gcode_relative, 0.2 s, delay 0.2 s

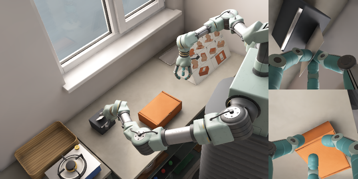R 460 -240 204, -1 14 -99, -34 93 13, 31, tips 0 -24 147, 20 12 146, -20 11 146. L 752 192 155, 70 -13 -71, 51 78 35, 1, tips 0 7 146, 9 -5 145, -6 -4 145. Base. Camera -32 846 1291, 45 -55 -70, -84 -53 -13

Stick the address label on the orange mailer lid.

T1 G91 G1 X0.0 Y0.0 Z0.0 A0.0 B0.0 C0.0 S30.8
T2 G91 G1 X-1.5 Y0.1 Z8.8 A0.0 B0.0 C0.0 S0.0
